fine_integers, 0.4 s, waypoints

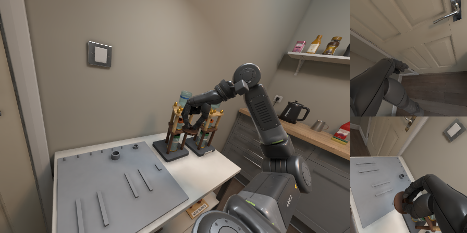R 223 -516 312, 1 0 -100, 99 11 1, 7, tips 15 36 124, 25 58 126, 6 58 125, -10 42 56, -22 42 51. L 569 79 382, 0 0 -100, -100 0 0, 96, tips 15 12 123, 21 -106 124, 4 -106 125, -13 -107 122, -28 -104 102. Base. Head -68 17. Camera 158 -89 500, 27 -89 -37, -90 -37 23
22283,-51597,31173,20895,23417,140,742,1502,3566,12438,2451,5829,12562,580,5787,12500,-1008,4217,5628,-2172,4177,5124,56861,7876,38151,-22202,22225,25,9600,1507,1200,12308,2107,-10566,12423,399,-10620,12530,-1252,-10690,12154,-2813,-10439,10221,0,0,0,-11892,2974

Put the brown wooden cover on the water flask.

25125,-62564,40929,25091,18883,-54,0,1677,4637,12124,2293,5149,12343,640,5370,12327,-1056,4174,5674,-2133,4176,5124,56845,7877,38177,-22200,22231,31,9600,1507,1200,12308,2107,-10566,12423,399,-10620,12530,-1252,-10690,12154,-2813,-10439,10221,4,1,1,-11863,2977
